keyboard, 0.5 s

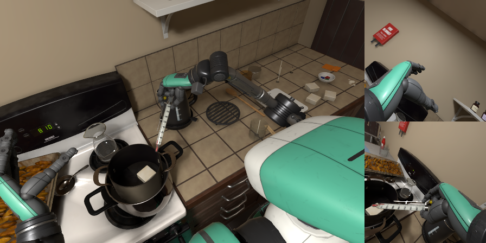R -96 453 535, -36 93 1, -85 -34 39, 10, tips 10 29 124, 18 62 125, 6 45 62, -10 43 56, -22 42 51. L -310 298 259, 19 -17 97, 90 43 -10, 96, tips 15 12 123, 21 -106 124, 4 -106 125, -13 -107 122, -28 -104 102. Camera 794, -7 71 70, 100 10 0

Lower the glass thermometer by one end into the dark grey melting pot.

R> a69 r2 s42 i3 q3 x10 thumb -1 1 0 index 0 1 1
